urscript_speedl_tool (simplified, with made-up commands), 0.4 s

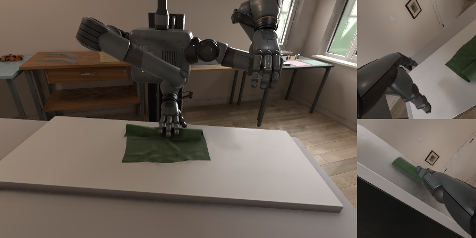R 2 439 662, 7 92 -39, -6 -39 -92, 28, tips 58 103 74, 33 143 96, 6 153 101, -22 148 92. L 236 180 599, 0 100 0, 10 0 99, 96, tips 17 13 122, 29 -106 123, 6 -107 125, -18 -107 121. Camera 434, 2 48 87, 100 -4 0

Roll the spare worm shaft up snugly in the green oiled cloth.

right: speedl(in_tool([0.002, 0.126, 0.060, 0.00, 0.00, 0.00]), a=5)
right: rq_move(183)
right: set_thumb([0.000, 0.000, 0.000])
right: set_index([-0.001, 0.003, -0.003])
right: set_middle([0.000, 0.003, 0.000])
right: set_ring([0.001, -0.006, 0.006])
left: speedl(in_tool([0.000, 0.000, 0.000, 0.00, 0.00, 0.00]), a=5)
left: rq_move(0)
left: set_thumb([0.000, 0.000, 0.000])
left: set_index([0.000, 0.000, 0.000])
left: set_middle([0.000, 0.000, 0.000])
left: set_ring([0.000, 0.000, 0.000])
